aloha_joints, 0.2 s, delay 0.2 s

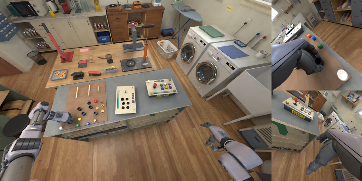R joints -30 65 126 28 -50 44, 399 -420 194, 0 0 -100, 100 0 0, 96, tips 15 -12 123, 26 105 124, 5 106 125, -16 106 122, -40 102 103. L joints 15 51 40 85 -90 -120, 307 621 41, 0 0 -100, -25 97 0, 28, tips 15 -23 124, 22 -66 125, 5 -66 125, -11 -40 66, -27 -38 59. Torso joints 775. Base. Head 11 57. Camera 228 14 855, 53 11 -84, 20 -98 0
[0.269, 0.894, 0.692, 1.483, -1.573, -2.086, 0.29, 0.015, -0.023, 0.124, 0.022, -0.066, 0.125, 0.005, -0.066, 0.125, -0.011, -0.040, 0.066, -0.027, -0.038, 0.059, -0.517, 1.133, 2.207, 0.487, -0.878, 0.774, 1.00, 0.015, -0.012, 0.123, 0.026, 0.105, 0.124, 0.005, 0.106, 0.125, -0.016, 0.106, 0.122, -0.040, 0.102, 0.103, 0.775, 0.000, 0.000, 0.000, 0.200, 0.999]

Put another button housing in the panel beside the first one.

[0.210, 0.920, 0.771, 1.542, -1.552, -2.024, 0.12, 0.016, -0.043, 0.119, 0.021, -0.055, 0.122, 0.005, -0.057, 0.122, -0.011, -0.040, 0.061, -0.027, -0.038, 0.055, -0.516, 1.130, 2.207, 0.487, -0.880, 0.771, 1.00, 0.015, -0.012, 0.123, 0.026, 0.105, 0.124, 0.005, 0.106, 0.125, -0.016, 0.106, 0.122, -0.040, 0.102, 0.103, 0.775, 0.000, 0.000, 0.000, 0.197, 1.000]
